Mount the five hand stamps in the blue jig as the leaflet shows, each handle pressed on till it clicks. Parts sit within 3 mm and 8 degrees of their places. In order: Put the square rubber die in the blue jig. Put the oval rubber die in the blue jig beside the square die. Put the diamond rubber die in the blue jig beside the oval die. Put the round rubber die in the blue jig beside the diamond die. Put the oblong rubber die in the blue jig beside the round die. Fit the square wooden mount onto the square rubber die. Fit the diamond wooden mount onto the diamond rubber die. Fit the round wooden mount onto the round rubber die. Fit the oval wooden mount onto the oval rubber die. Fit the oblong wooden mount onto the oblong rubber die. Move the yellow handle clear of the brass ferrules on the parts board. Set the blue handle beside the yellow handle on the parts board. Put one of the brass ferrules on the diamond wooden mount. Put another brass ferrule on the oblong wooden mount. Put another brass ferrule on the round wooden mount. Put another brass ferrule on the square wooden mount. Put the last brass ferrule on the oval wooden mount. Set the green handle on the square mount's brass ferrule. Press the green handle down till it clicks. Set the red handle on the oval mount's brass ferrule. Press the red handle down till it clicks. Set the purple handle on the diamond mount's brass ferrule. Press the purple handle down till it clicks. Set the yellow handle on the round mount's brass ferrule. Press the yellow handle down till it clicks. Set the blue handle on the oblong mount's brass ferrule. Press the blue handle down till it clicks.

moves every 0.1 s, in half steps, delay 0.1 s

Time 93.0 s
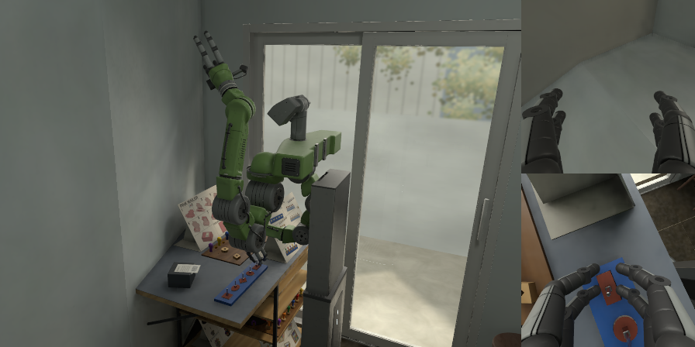C516 R504757736529592527568500427022t518481647i518519647m482519646r482481647e556695690 L457495601453432556508560580126t518574647i518426647m482426647r482574647e481613555

R476444510503502496500t500485500i500515500m500515500r500486500
R454448523507504492500m500511500r500489500
R436464550510508488500
R430486575509512487500
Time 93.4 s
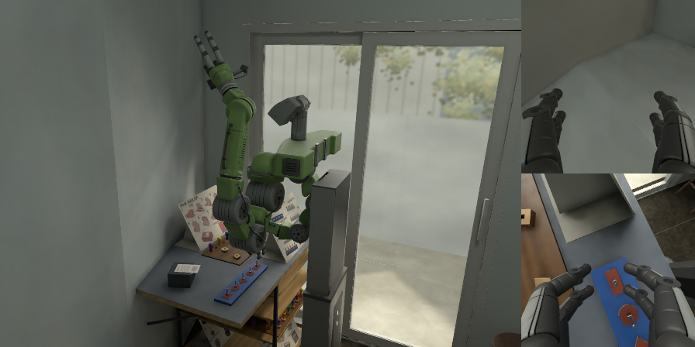C516 R499747738531591529568500426049t518467647i518532647m482532647r482468647e550693692 L458495601453432556508560580126t518574647i518426647m482426647r482574647e481613555

R442500598508514489500
R463508613507512492500e414498556
R480512620506512495500
R491514621506508495500
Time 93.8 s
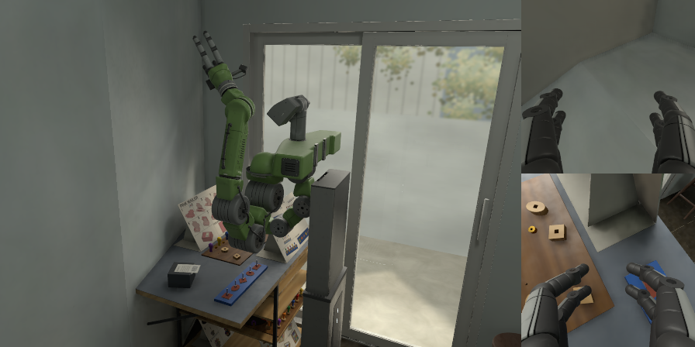C516 R487746758542586530560499420053t518465647i518534647m482534647r482466647e529692703 L457495601452432556508560580126t518574647i518426647m482426647r482574647e481613555

R505514621505502497500
R519516618506496499500
R534518613504488500500
R543518604503482501500
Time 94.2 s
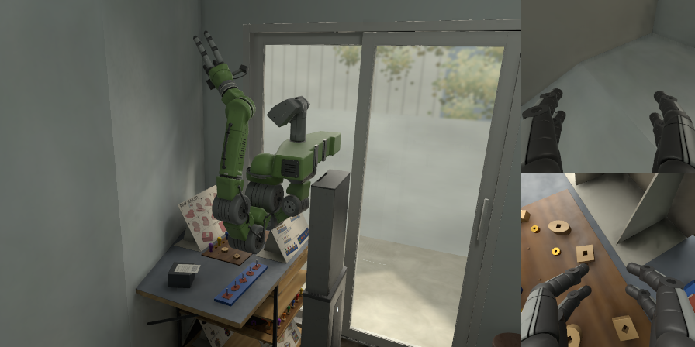C516 R487749783546583531557498418053t518465647i518535647m482534647r482466647e518689717 L457495602452432556508560580126t518574647i518426647m482426647r482574647e481613555

R541516582503482501500
R532512560504486503500
R520506530
R507502510503496501500
